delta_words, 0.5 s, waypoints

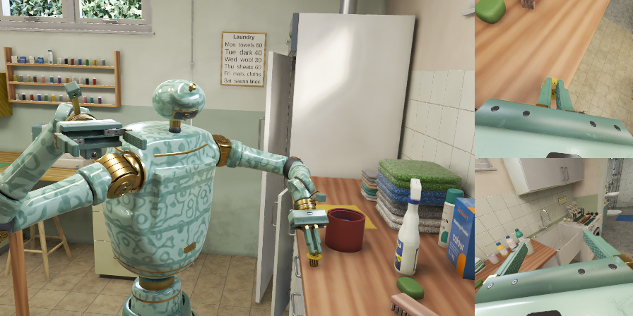R -219 135 673, 64 7 -77, -77 -1 -64, 110. L 250 507 1072, 15 73 -67, -97 0 -23, 10. Base. Camera 558, 1 22 98, 100 -4 0

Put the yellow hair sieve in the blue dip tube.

R right 0 L right 56 up 127 away 66 ccw 19 close 3
